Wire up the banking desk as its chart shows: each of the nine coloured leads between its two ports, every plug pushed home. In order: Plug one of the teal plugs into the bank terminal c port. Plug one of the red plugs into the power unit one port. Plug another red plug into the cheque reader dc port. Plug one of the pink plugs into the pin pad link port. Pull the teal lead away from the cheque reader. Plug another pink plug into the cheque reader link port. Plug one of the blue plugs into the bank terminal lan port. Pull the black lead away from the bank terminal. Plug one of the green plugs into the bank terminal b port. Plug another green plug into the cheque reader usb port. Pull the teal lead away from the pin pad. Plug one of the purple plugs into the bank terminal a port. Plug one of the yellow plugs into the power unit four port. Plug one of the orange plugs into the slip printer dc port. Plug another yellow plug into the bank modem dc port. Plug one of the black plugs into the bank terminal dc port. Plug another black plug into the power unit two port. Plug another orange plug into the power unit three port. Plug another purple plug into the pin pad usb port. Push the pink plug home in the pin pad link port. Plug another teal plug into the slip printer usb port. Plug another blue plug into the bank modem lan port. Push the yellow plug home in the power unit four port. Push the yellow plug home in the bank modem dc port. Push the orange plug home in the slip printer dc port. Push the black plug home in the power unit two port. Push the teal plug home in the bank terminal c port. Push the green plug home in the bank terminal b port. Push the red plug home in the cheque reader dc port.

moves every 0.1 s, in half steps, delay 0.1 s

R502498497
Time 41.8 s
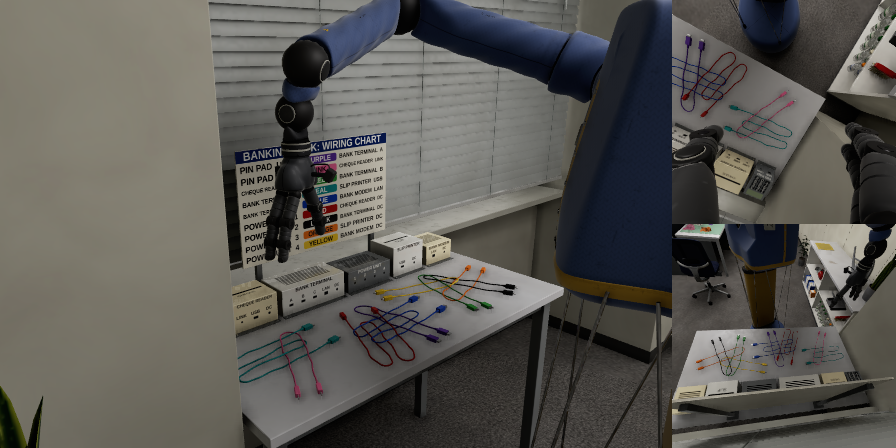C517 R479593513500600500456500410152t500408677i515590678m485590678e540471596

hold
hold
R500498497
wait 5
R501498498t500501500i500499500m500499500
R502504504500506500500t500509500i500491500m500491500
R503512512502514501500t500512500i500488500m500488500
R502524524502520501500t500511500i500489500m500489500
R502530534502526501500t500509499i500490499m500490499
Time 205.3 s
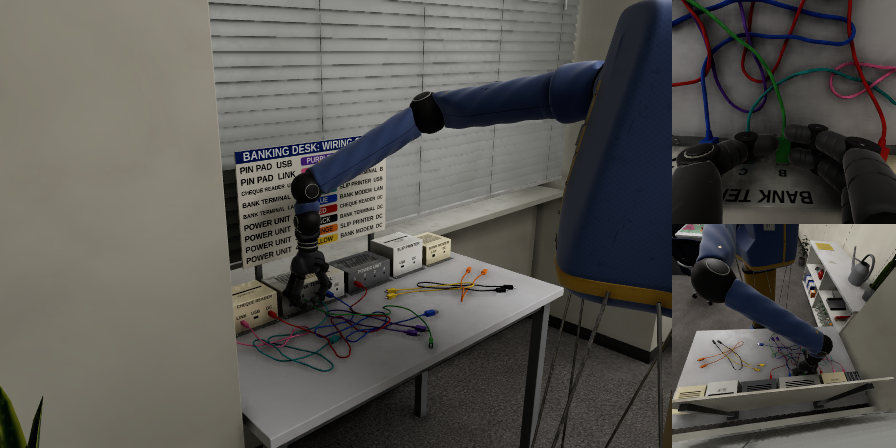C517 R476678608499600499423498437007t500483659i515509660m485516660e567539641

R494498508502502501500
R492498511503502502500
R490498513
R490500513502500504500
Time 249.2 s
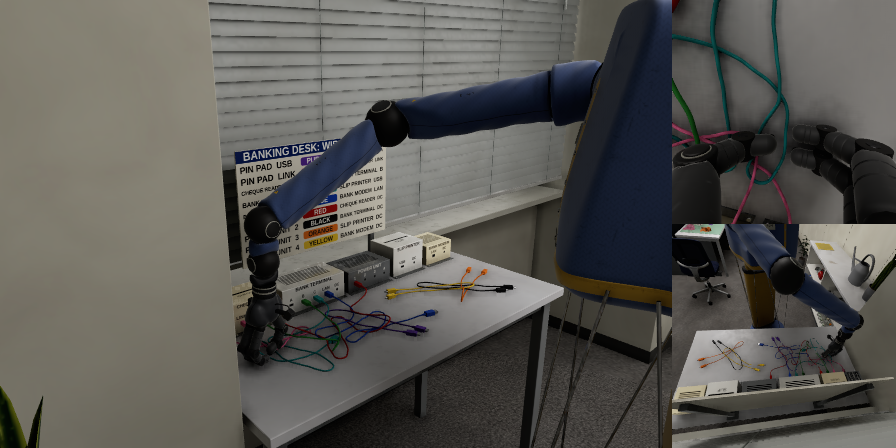C517 R451684547496600503448500415013t500481658i515517659m485517660e533541595

R501504498t500504501i500496501m500495500
Rm500495500
Rt500503500i500496501m500495500
Rt500504500i500496501m500495500
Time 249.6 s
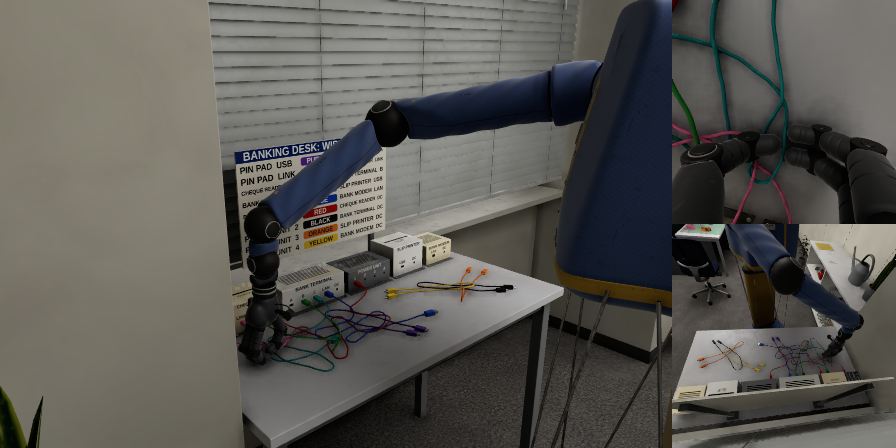C517 R451684547496600503448500415003t500486658i515513659m485511660e533541595

Ri500496501m500495500
Rt500504500i500496501m500495500
Rt500504501i500496501m500495500
Rt500504500i500496501m500495499
Rt500499500i500496501m500496499
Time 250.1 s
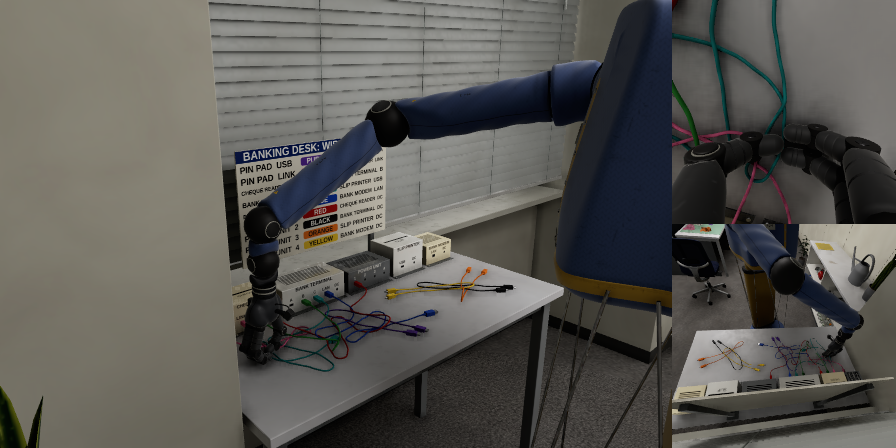C517 R451684547496600503448500415000t500489659i515508660m485507661e533541595

Ri500495500m500498499
Rt500501499i500499500
Rt500504498i500499499m500497498
Rt500506497i500498498m500495497
hold
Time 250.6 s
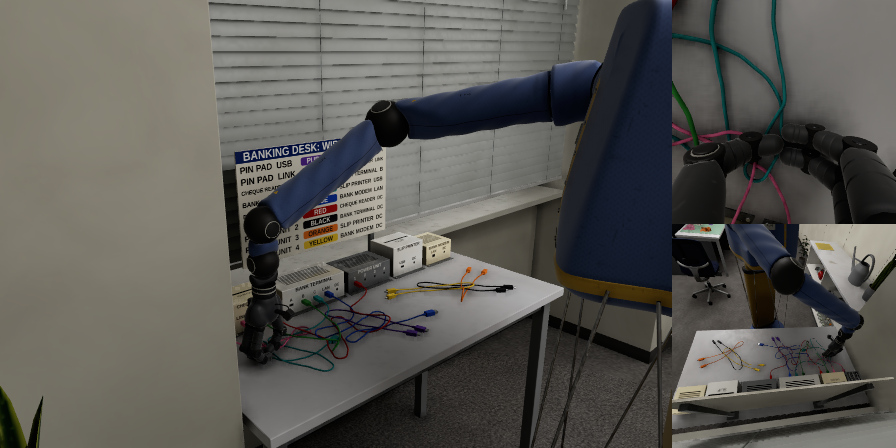C517 R451684547496600502448500415000t500488658i515506659m485505661e533541595

hold
Rt500505498
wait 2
R502494497
R502482494
R500466490
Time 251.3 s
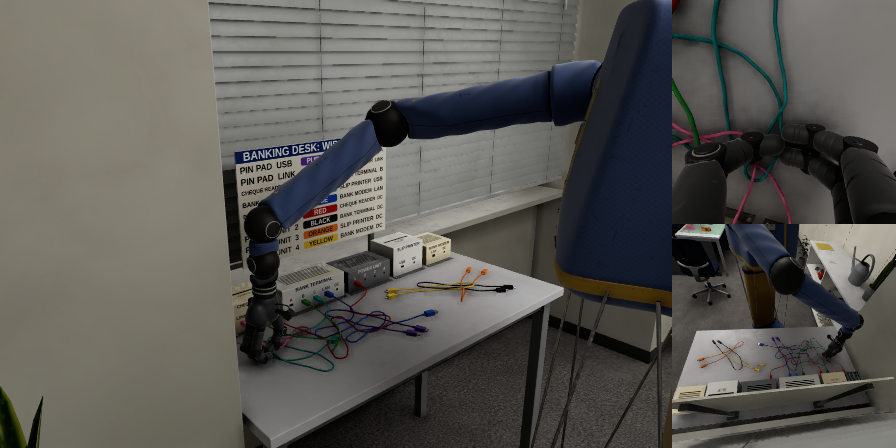C517 R451684547496600503448500415000t500489658i515506659m485505660e533541596

R498450489500498500500
R499440482500496500500e492462497
R500436477500496500500
R498432473500494500500
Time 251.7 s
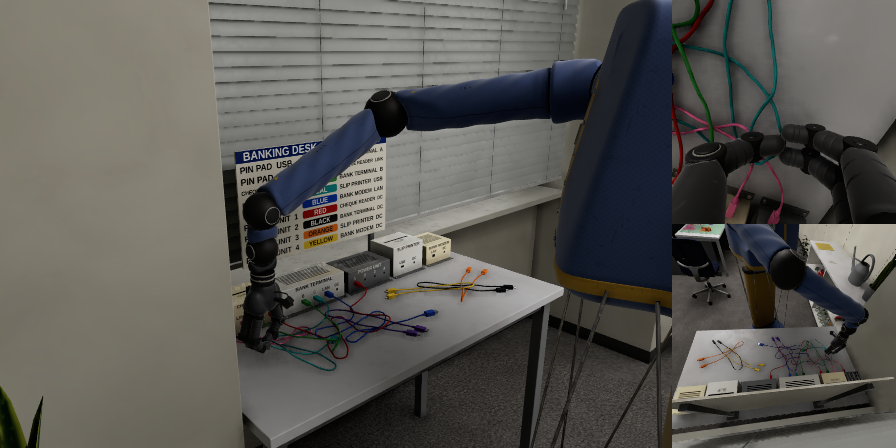C517 R451674544495600502449500414000t500490658i515506659m485505660e533535597

R496430472500494500500
R497430470500492497500
R500430470500492497500
R503432472501492498500e494458488
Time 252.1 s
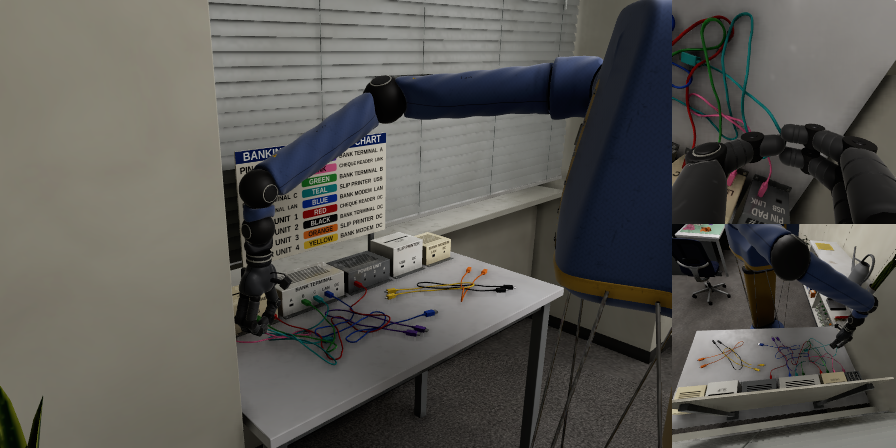C517 R450659538496600502454500411000t500490658i515506659m485505660e532526597

R505434474500492500500
R508434473500492500500
R509436474500492500500
R512438477501490498500e497460490
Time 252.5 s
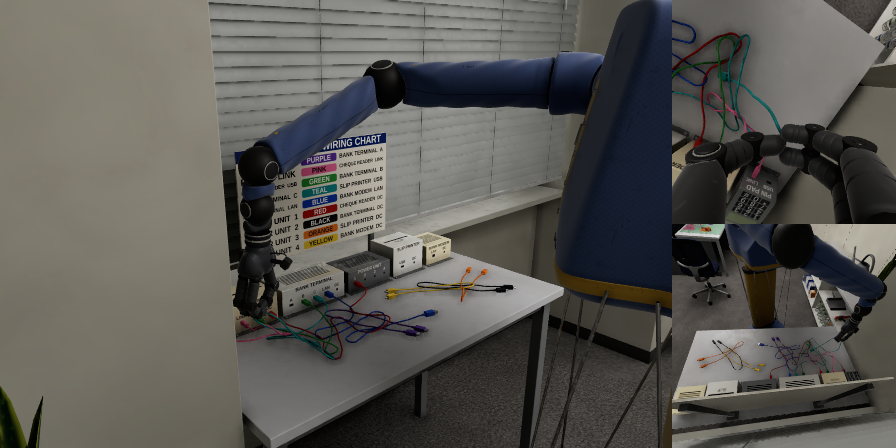C517 R451645533495600502459500409000t500490658i515506659m485505660e532516597

R514438478501490498500e499460494
R517440478500490500500e503460500
R517440480498490499500
R520444483500488497500
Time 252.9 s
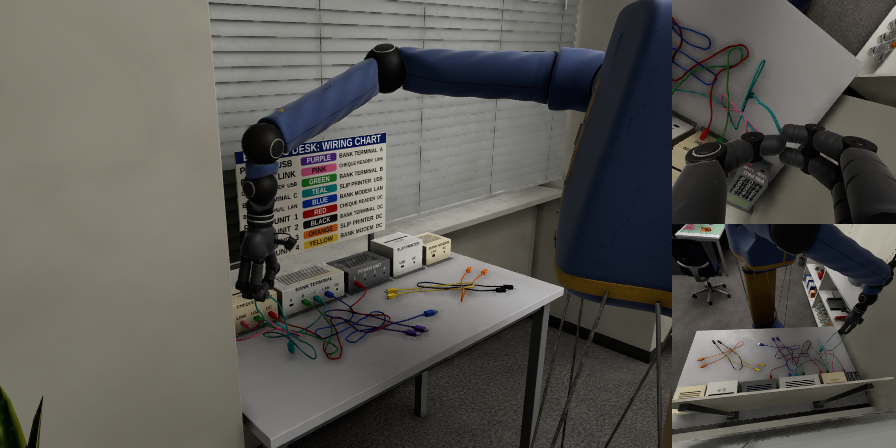C517 R454633529495600501466500406000t500490658i515506659m485505660e532506597

R519444484501488498500
R521448486500490500500
R521448486500490500500i500499500
R521452488501490498500
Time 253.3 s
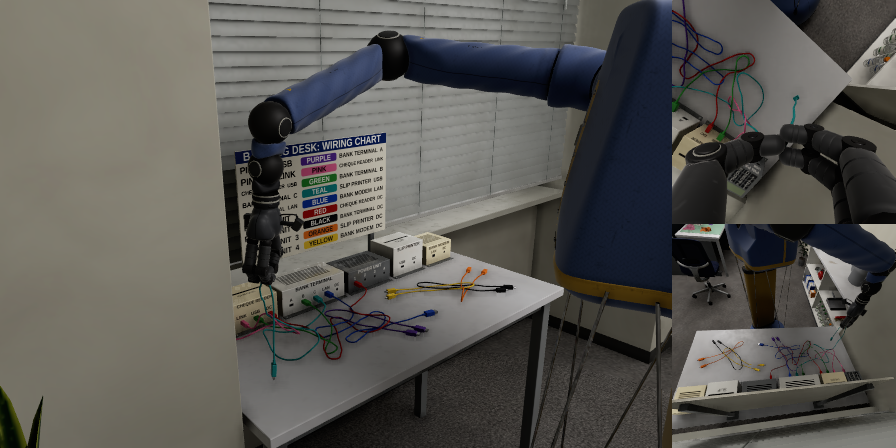C517 R458621526494600501474499403000t500490658i515505658m485505660e534499599

R518458489501490498500
R513470492
R509482494498496499500
hold
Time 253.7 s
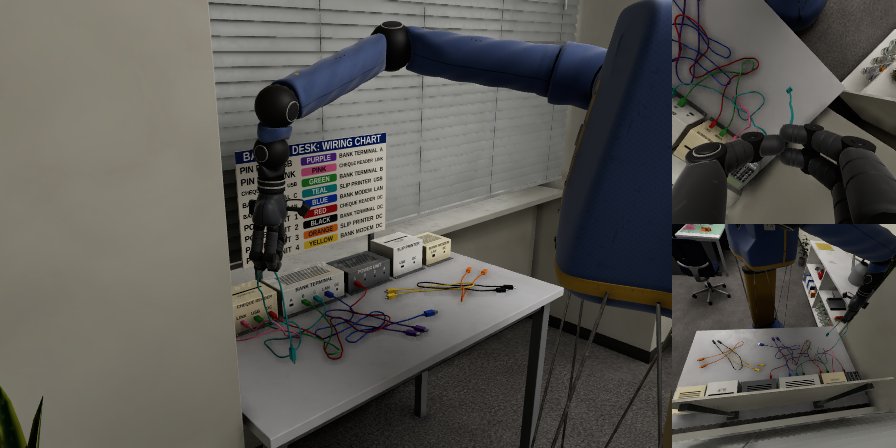C517 R462614525495600501480500402000t500490658i515504658m485505660e536493600

hold
hold
hold
hold
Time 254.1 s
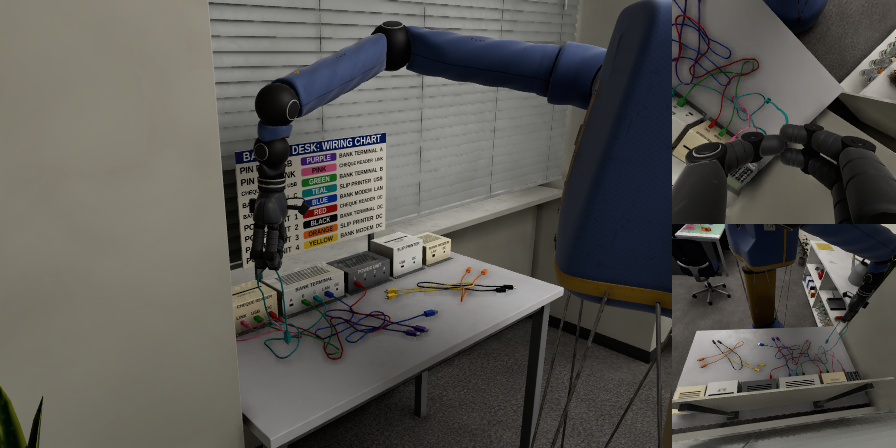C517 R462613525495600500480499402000t500490658i515504658m485505660e536493600

hold
hold
hold
hold
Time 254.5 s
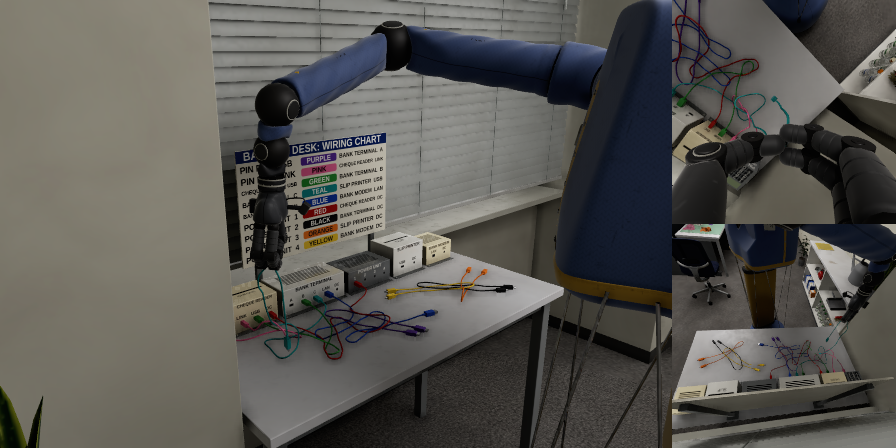C517 R462613525495600500480499402000t500490658i515504658m485505660e536493600

hold
hold
hold
hold
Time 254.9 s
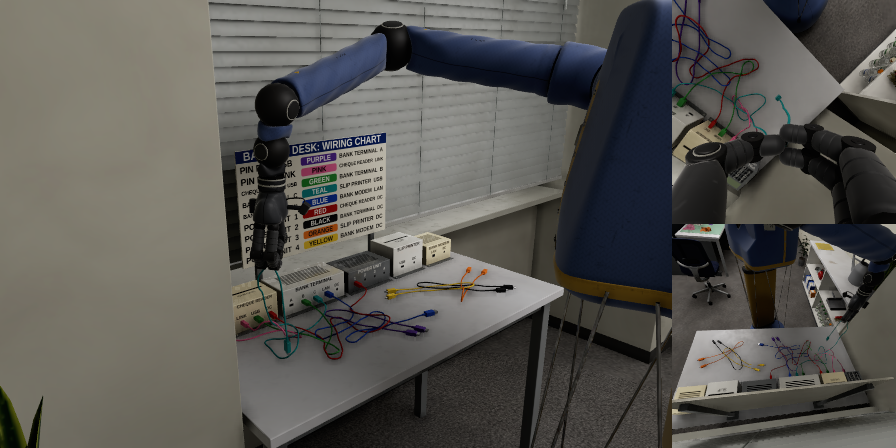C517 R462613525495600500480499402000t500490658i515504658m485505660e536493600

hold
hold
hold
hold
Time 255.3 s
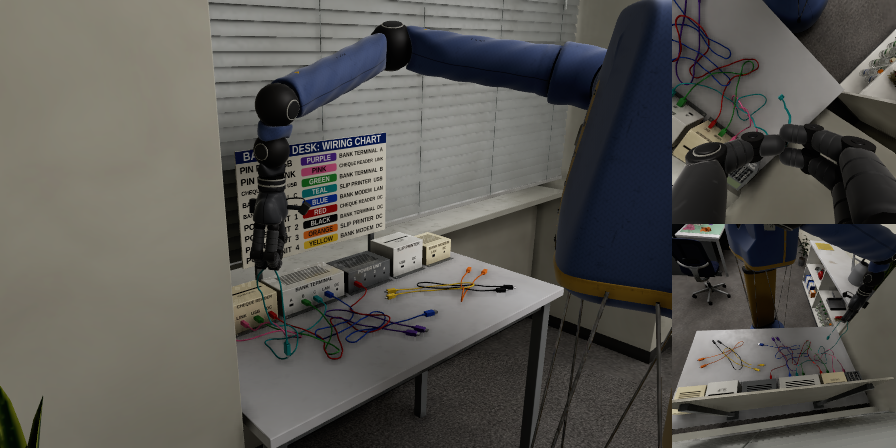C517 R462613525495600500480499402000t500490658i515504658m485505660e536493600

hold
hold
hold
hold
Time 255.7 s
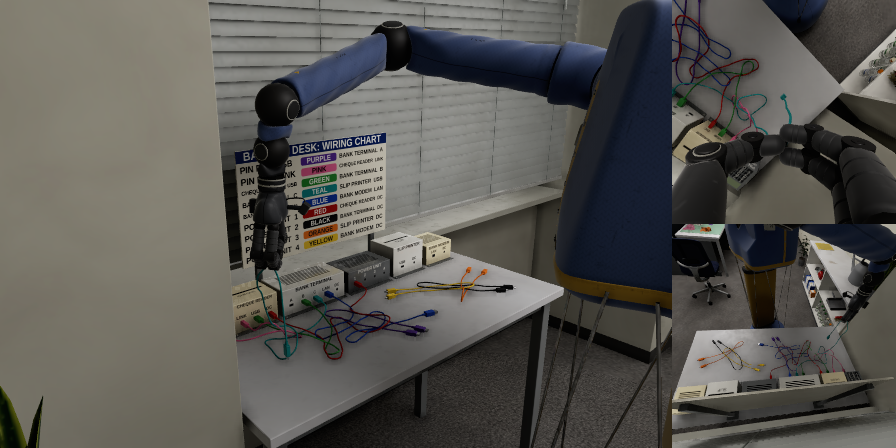C517 R462613525495600500480499402000t500490658i515504658m485505660e536493600

hold
hold
hold
hold
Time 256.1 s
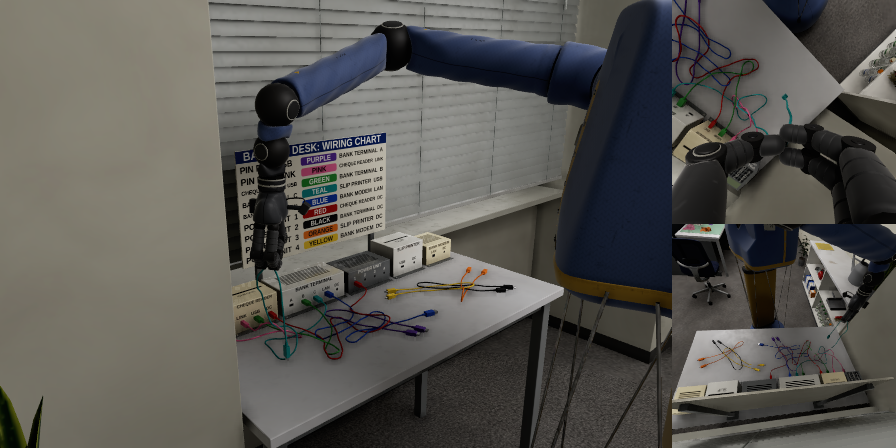C517 R462613525495600500480499402000t500490658i515504658m485505660e536493600

hold
hold
hold
hold
